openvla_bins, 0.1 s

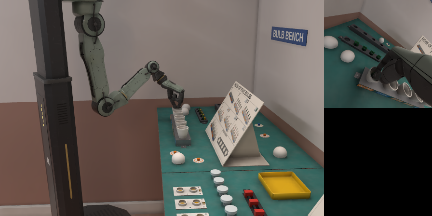R 84 -11 1854, 7 96 27, 99 -5 -11, 0, tips 20 49 148, 23 64 150, 8 54 76, -14 51 67. Base. Camera 593, -2 -96 -28

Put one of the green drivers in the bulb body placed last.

128 129 129 128 128 128 0 129 128 129 128 128 128 128 128 128 128 129 128 128 128 128
